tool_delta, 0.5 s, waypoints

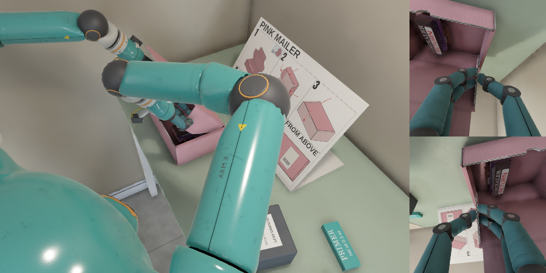R -51 600 553, 53 81 26, -37 -7 93, 0, tips 0 -7 144, 12 6 146, -12 7 146. L -150 600 747, 53 81 26, -55 9 83, 0, tips 0 5 144, 12 -8 146, -12 -8 146. Base. Camera 763, -1 77 64, 100 1 0

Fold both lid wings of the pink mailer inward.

R541496525496462500500t500528480i500477486m500476485 L541507523505462501500t500471479i500523487m500525486 B500500500
